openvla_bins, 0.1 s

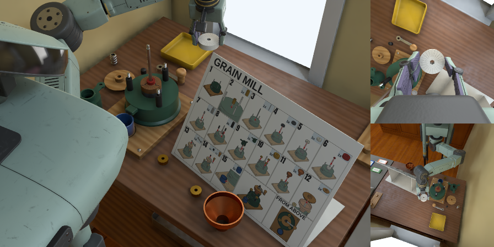R 64 -233 1301, 7 48 88, 97 18 -18, 57. Base. Camera 1004, -1 -68 -73

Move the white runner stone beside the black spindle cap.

126 128 130 128 127 127 102 128 128 128
